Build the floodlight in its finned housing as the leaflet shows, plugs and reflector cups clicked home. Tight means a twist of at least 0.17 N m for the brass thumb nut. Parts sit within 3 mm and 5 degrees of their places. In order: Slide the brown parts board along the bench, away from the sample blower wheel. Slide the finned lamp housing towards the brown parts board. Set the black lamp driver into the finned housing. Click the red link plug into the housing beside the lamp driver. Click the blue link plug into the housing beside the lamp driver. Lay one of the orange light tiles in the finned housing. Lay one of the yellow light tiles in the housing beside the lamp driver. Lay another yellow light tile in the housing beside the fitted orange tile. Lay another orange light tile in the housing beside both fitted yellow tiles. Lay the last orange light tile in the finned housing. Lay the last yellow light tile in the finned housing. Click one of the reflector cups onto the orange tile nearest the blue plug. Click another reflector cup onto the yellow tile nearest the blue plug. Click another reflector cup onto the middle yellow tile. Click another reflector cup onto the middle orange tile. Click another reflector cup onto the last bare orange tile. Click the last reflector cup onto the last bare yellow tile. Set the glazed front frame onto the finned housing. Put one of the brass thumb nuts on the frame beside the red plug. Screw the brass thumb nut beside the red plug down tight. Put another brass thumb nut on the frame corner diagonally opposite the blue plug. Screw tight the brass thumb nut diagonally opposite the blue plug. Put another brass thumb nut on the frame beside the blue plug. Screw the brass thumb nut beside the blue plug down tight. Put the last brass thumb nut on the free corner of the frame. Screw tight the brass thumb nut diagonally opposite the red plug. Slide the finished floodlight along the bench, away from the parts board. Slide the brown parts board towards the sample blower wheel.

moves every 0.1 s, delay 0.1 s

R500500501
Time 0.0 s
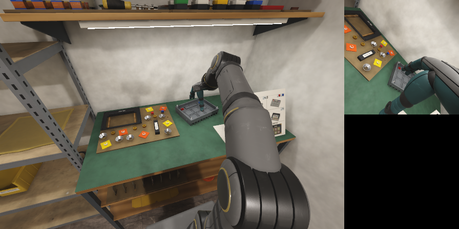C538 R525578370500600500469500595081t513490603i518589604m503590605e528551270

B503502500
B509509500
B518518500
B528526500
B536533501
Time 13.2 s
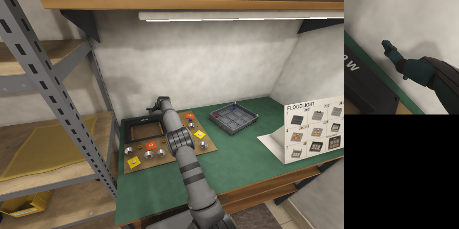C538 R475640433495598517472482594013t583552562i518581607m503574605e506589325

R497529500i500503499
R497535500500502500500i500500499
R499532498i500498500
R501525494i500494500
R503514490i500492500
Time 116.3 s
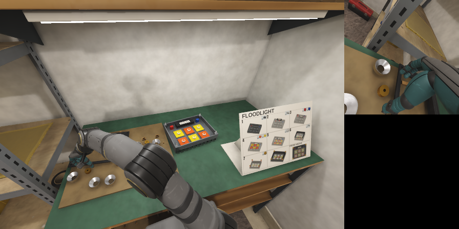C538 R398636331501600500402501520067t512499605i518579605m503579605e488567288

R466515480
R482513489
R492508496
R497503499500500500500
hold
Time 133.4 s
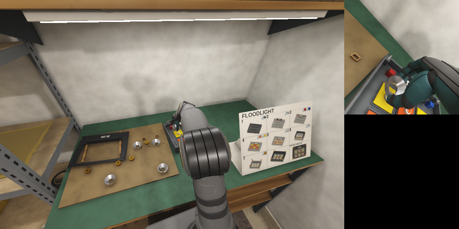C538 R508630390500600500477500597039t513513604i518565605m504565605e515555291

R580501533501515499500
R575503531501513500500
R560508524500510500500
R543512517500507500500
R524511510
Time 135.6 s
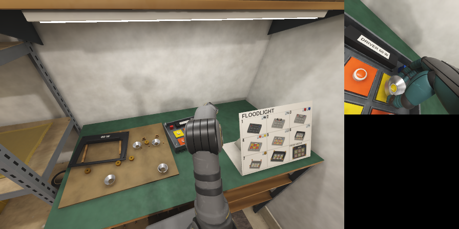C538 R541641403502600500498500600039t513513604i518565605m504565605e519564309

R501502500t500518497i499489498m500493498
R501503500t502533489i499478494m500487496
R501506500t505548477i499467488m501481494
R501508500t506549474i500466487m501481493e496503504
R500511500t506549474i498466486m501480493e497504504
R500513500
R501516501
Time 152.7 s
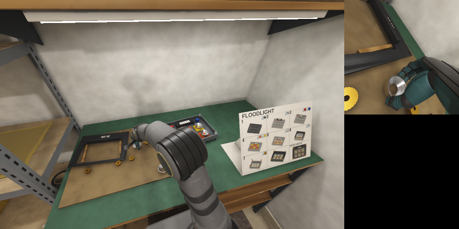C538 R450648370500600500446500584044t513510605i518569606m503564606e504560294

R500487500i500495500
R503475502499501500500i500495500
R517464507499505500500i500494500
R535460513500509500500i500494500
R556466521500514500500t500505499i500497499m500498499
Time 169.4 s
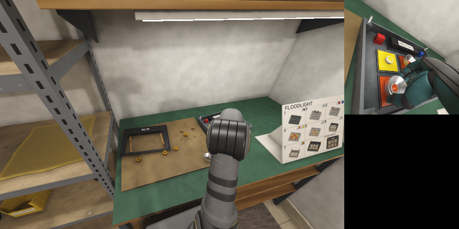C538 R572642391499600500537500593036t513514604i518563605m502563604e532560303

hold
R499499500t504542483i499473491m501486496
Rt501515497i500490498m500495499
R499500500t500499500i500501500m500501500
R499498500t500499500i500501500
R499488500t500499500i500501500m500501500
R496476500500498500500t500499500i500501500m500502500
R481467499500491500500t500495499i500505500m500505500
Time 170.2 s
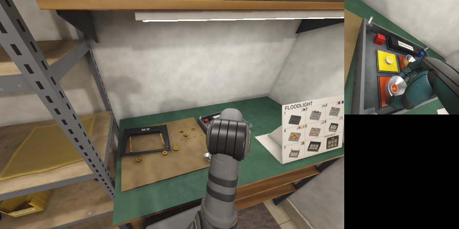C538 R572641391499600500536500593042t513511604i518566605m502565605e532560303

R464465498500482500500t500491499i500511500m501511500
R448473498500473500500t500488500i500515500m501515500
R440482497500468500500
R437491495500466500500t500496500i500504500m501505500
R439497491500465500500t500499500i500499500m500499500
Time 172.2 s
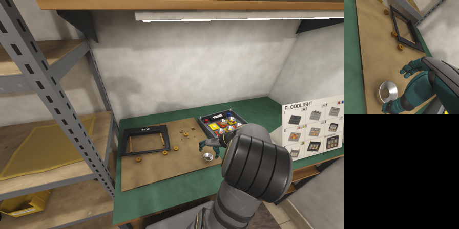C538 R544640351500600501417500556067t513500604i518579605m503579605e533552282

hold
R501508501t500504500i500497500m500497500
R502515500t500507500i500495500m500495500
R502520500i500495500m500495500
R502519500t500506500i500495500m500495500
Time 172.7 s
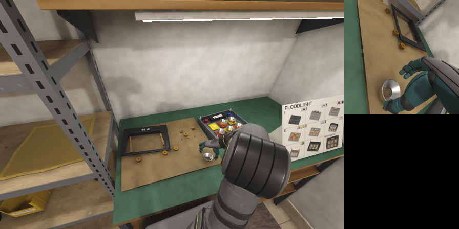C538 R545643350500600500417500556059t513504604i518576605m503576605e534552283

R501514500499500500500t500506500i500495500m500495500
Rt500506500i500495500m500495500
Rt500505500i500495500m500495500
Rt500504500i500495500m500495500
Rt499504500i500495500m500495500
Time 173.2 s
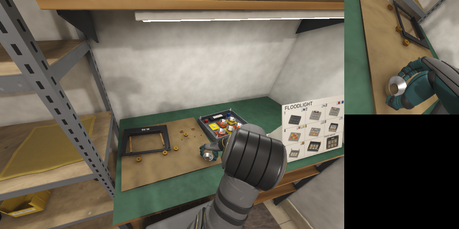C538 R545648350500600499417500556044t513512604i518568605m503568605e535553286

Rt499499500i500495500m500495500
Rt500504500i500498500m500499500
R500498501t501509499i500497499
R500488501t501515498i499495499m500499499
R500475502500501500500t501513498m500497499
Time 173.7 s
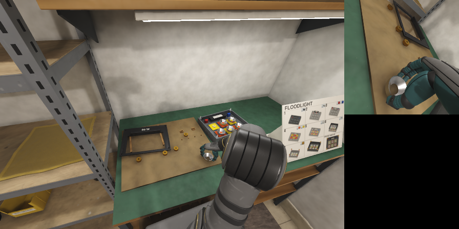C538 R545647350500600499417500556041t513513604i518566605m503567605e535553286

R502458507500508500500t501512498i499491499m500494499
R505447515500516500500i500491499
R512451532500524500500
R519463549500530500500
R523478561500533500500t500508499i500495499m501497499
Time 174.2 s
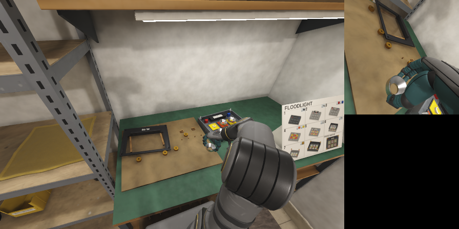C538 R547631356500600499428501570039t513514604i518565605m503566605e532551280

R524488566501534500500t500510499i500494499m501496499
R524494566501535500500t500511498i499493499
R525496566501535500500t500513498i499492499m500495499
R525497568501535500500
R526499569501535500500e497521548
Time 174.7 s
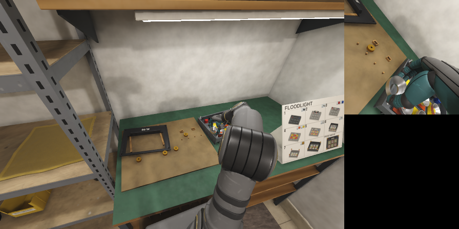C538 R557627381500600499467501594039t513514604i518565605m503566605e534554290

R526505569501533500500
R524513565501530499500
R517522547501523499500
R509527528501515499500
R504522512501508499500
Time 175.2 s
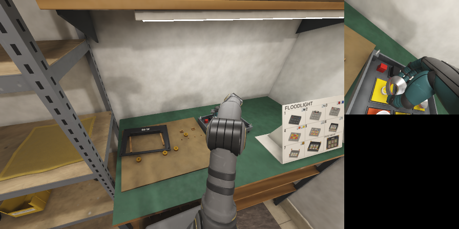C538 R565630404499600499506501600039t513514604i518565605m503566605e533564309

R502514504t500511499i500494500m500496500
Rt500509499i500495500
hold
hold
hold
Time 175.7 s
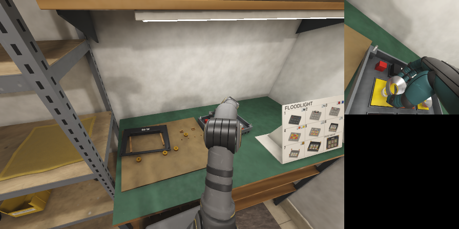C538 R566635406500600500511500599040t513514604i518566605m503566606e533567312

R499503499500500499500
R498507499500500498500
R497509499
R498510499
R499510500
R500511500
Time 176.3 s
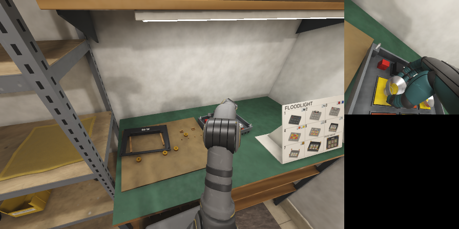C538 R566637406501600500511500599040t513514604i518566605m503566606e532567312

R500511500
R500510500
R500507500
hold
hold
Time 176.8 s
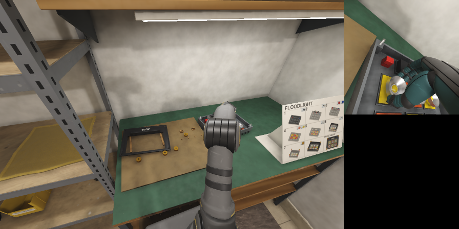C538 R566641406502600500511500599040t513514604i518566605m503566606e533567313

Rt500510499i499493499m501496499
Rt500511498m501495498
Rt501512498i500492499
Rt501518496i500489498m500493498
R500502500t503533489i499478494m500488497
R500503500t505547476i499467488m500481494
R500505500t506548475i499466488
R500508500t506548474i500465486m501480493
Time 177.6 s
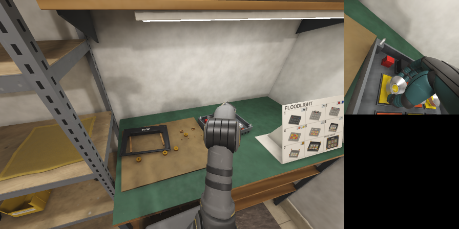C538 R566642406502600500511500599037t513515604i517565605m503566605e533568313

R501511500t505548474
R500513501499500500500
R500516501
R500518501
R500518501
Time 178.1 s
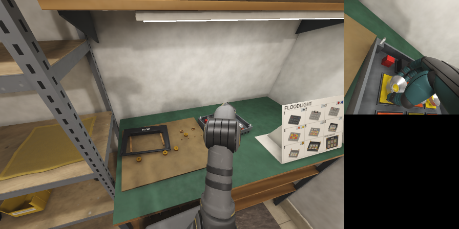C538 R566642406502600501511499599036t515516604i519564605m502565604e533568314

hold
hold
hold
R500507500
R500499500
R500497500
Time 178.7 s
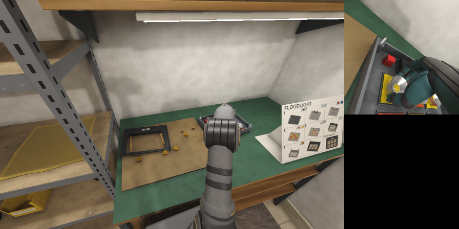C538 R566643407502600501511499599036t514515604i520563605m502564604e533568315

R500497500
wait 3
Rt503540483i497475492m501486496
R500499500t501515497i499491498m501495499
Rt500499500i501500500m500501500
R500498500t500499500i501501500m500501500
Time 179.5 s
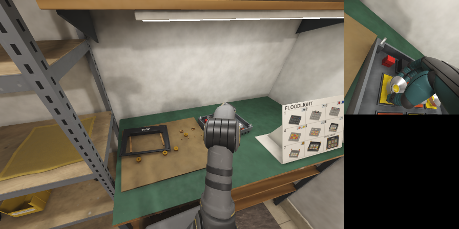C538 R565642406502600499511500599037t514515604i518563605m502565604e533568313

R500487500t500499500i500501500m500502500
R497475500t500499500i500502500m500502500
R482465499499499500500t500495499i500505500m500505500
R462464498498498500500t499490499i499511500m501511500
R440474497498496500500t499487500i499515501m501515501
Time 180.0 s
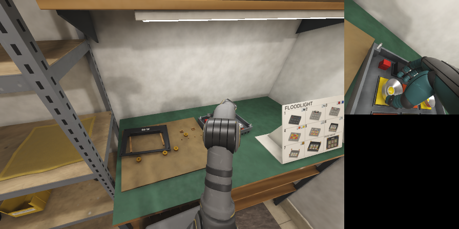C538 R564636406502600499511500599044t514511604i520567605m502569604e532566312

R425487496498495500500t499485501i499514501m501517501
R416497495497494501500t499487499i499513498
R412502495497494501500i499507498
R411504495496494501500
R410505495496493501500i500501500
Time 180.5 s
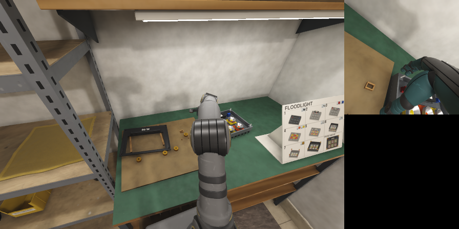C538 R537630404501600496505504600081t513492604i518587605m503588606e521562306

R410505495496493501500
R411505495496493500500
R411505494496493500500e466511500
R411505494497493500500
R410506494497494501500
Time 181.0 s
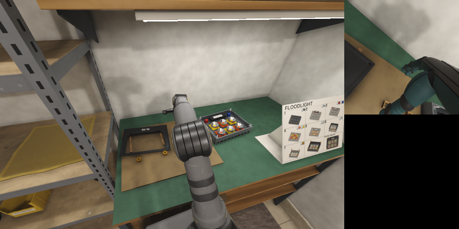C538 R502632402502600491496509600081t513491603i518588604m503589606e510564305

R411506495497494501500
R414507495497495501500
R421510495497495500500
R439516496
R460521497499497500500
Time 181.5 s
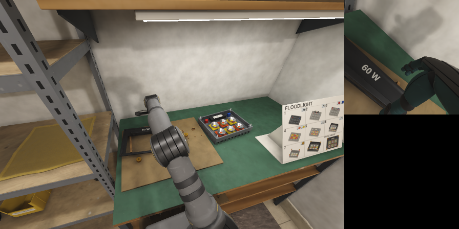C538 R468635400502599487488513598081t513491603i518588605m503589606e497572307

R480518499
hold
R498504500
hold
hold
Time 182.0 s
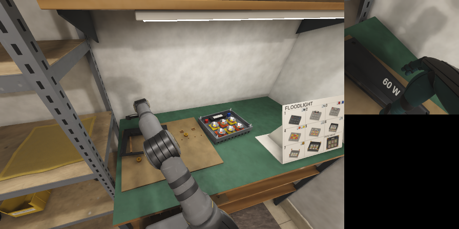C538 R457640399503599486485514598081t513491603i518588605m503589606e492577309

hold
hold
hold
R502499500
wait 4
R501507500t500504502i500496501m500496500
R501514499
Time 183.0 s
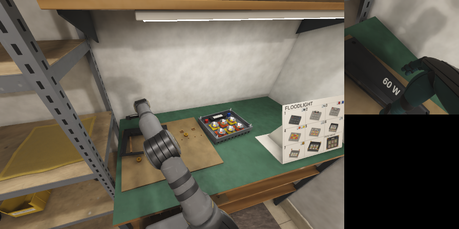C538 R458640399502599486485514598081t513491603i518588605m503589606e492577309

R501519498500499501500m500496500
R501519499t500509502i500496501m501500500
R501514499t500501500i500499500m500499500
R501508500500500500500t500506501i500496501m500498500
R501503500t500514501i499491501m500494500
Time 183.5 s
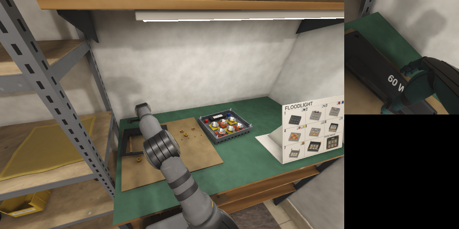C538 R458646399502599486484514598073t513498605i518583606m504585606e492578309

Rt500497499i500502499m500500499
Rt500493499m500501500
Rt500490498
Rm500501500
Rt500499499
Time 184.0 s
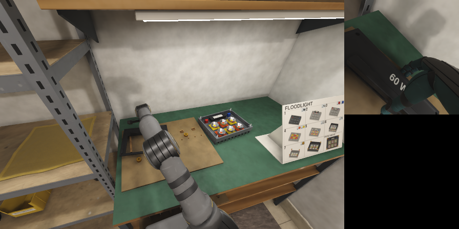C538 R458647399502599486485514598076t513495605i518584605m503584605e492578309

Rt500506500i500494500m500495500
hold
Rt500506500i500494500m500495500
Rt500506500i500494500m500495500
Rt500506500i500494500m500495500
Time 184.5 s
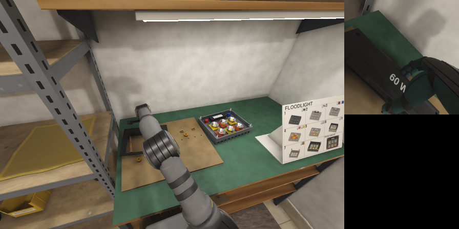C538 R458647399502599486485514598066t513499604i518578605m503579605e492578309

Rt500506500i500499500m500495500
Rt500501500i500498500m500499500
Rt500509501i500493501m500498500
Rt501517500i500487500m500495500
Rt501523498i499484499m500493499
R501497500m500493499
R501492500t501522498
R501485500
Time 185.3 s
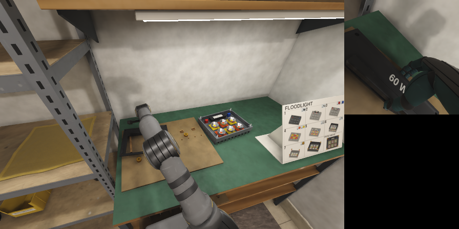C538 R458647399502599486485514598058t513504605i518574605m503575605e492578309

R500476500
R500467500
R501458500
R501452500
R502448500
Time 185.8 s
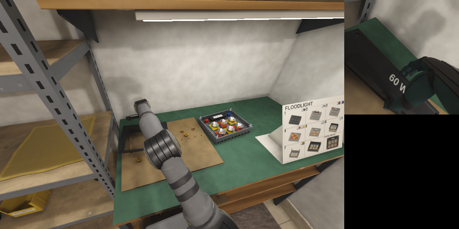C538 R458639399502599487485513598058t513505605i517574605m503575605e493576308

R502450500
R502454500
R502464500
hold
R501489499
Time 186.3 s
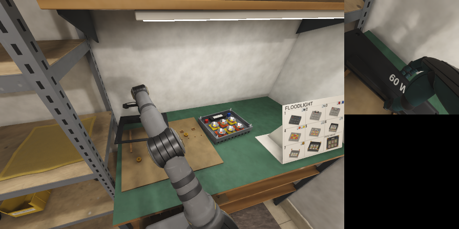C538 R458621399502599487485513598058t513505605i517574605m503575605e495574308

hold
hold
hold
R501498500
hold
B500497500
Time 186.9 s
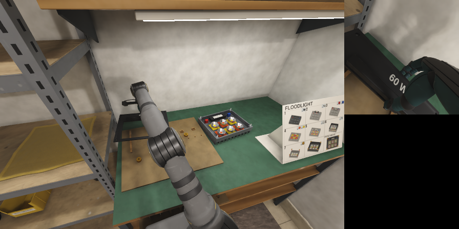C538 R458618399502599487485513598058t513505605i517574605m503575605e496574308

B499490500
B499479500
B498468500
B498458500
R502498499498500500500t499521498 B497449500
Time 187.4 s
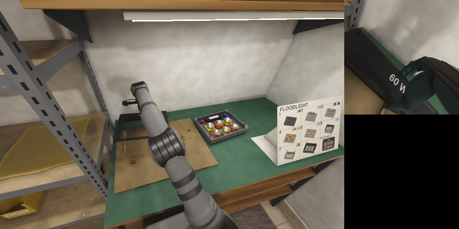C538 R458618399502599487485513598058t513505605i517575605m503575605e494574308

B496442500
B496438500
B496435500
B496433500
B496433500
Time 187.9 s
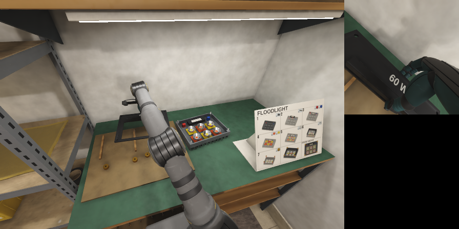C538 R458618399502599486485514598058t512505605i517574605m503575605e492574308

B496436500
B497441500
B497447500
R500499500t502521498i500485499 B497455500
B498465500
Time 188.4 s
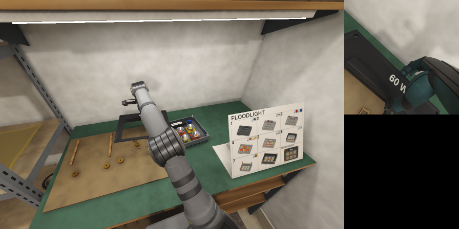C538 R458618399502599486485514598058t511505604i517575605m503575605e493574308

B499475500
B499486500
hold
hold
hold
